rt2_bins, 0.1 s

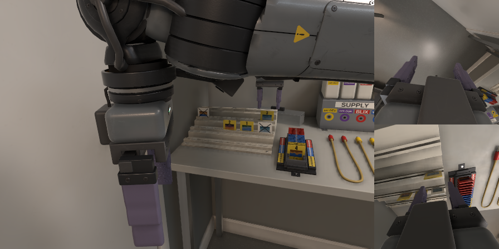R 212 -468 133, 1 0 -100, -93 36 0, 56. L 539 199 221, 0 0 -100, 0 -100 0, 94. Base. Camera 487 438 397, 4 -94 -34, -100 -2 -6

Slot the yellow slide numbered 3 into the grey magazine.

0 128 126 124 128 128 128 104 128 128 128 128 128 128 0 128 128 128
